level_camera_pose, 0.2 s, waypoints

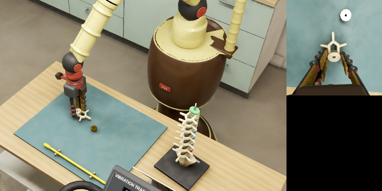R -213 1374 1237, 1 100 1, -47 1 -88, 35. Base. Camera 1417, 4 72 70, 100 -5 0
R447844559501600501453501412035 B500500500

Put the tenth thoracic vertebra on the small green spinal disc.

R447837560501600501453501412031
